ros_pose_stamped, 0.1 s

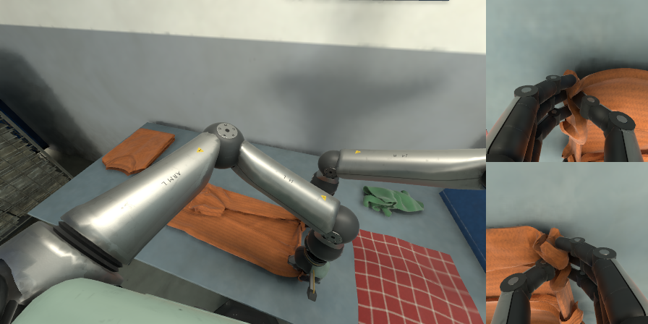R 496 -166 52, 0 -4 -100, -17 -98 4, 3, tips 0 -14 144, 23 -5 143, 0 7 147, -23 1 145. L 315 -148 52, -1 -4 -100, 16 99 -4, 4, tips 0 15 144, 23 2 144, 0 -6 147, -23 3 144. Base. Head 12 45. Camera 135 15 692, 69 15 -71, 21 -98 0
right_pose: {position: {x: 0.4961, y: -0.1662, z: 0.0521}, orientation: {x: 0.996, y: -0.087, z: 0.001, w: 0.019}}
right_gripper: {position: 0.0034}
right_thumb: {thumb_x: 0.0000, thumb_y: -0.0143, thumb_z: 0.1441}
right_index: {index_x: 0.0230, index_y: -0.0049, index_z: 0.1433}
right_middle: {middle_x: 0.0000, middle_y: 0.0069, middle_z: 0.1475}
right_ring: {ring_x: -0.0230, ring_y: 0.0009, ring_z: 0.1455}
left_pose: {position: {x: 0.3152, y: -0.1475, z: 0.0521}, orientation: {x: -0.082, y: -0.996, z: 0.022, w: 0.003}}
left_gripper: {position: 0.0039}
left_thumb: {thumb_x: 0.0000, thumb_y: 0.0154, thumb_z: 0.1439}
left_index: {index_x: 0.0230, index_y: 0.0017, index_z: 0.1438}
left_middle: {middle_x: 0.0000, middle_y: -0.0062, middle_z: 0.1475}
left_ring: {ring_x: -0.0230, ring_y: 0.0029, ring_z: 0.1444}
base: {forward: 0.0000, left: 0.0000, turn_left: 0.000}
head: {pan: 0.209, tilt: 0.784}

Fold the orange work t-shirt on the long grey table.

right_pose: {position: {x: 0.4984, y: -0.1580, z: 0.0637}, orientation: {x: 0.996, y: -0.088, z: 0.001, w: 0.019}}
right_gripper: {position: 0.0000}
right_thumb: {thumb_x: 0.0000, thumb_y: 0.0127, thumb_z: 0.1290}
right_index: {index_x: 0.0230, index_y: -0.0128, index_z: 0.1389}
right_middle: {middle_x: 0.0000, middle_y: -0.0114, middle_z: 0.1385}
right_ring: {ring_x: -0.0230, ring_y: -0.0110, ring_z: 0.1390}
left_pose: {position: {x: 0.3164, y: -0.1393, z: 0.0633}, orientation: {x: -0.082, y: -0.996, z: 0.022, w: 0.004}}
left_gripper: {position: 0.0000}
left_thumb: {thumb_x: 0.0000, thumb_y: -0.0113, thumb_z: 0.1292}
left_index: {index_x: 0.0230, index_y: 0.0100, index_z: 0.1395}
left_middle: {middle_x: 0.0000, middle_y: 0.0125, middle_z: 0.1382}
left_ring: {ring_x: -0.0230, ring_y: 0.0139, ring_z: 0.1381}
base: {forward: 0.0000, left: 0.0001, turn_left: 0.000}
